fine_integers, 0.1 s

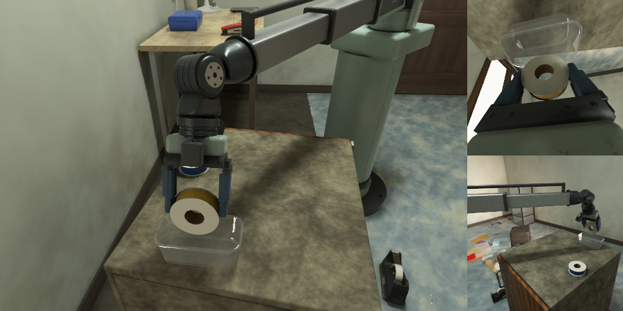R 303 -1118 126, 29 -31 -90, 74 68 0, 83. Camera 640 -1311 484, -64 53 -55, 64 76 -2
30319,-111808,12624,10954,24991,-2448,8297

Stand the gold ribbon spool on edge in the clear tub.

30335,-111837,12263,10928,25015,-2445,6895
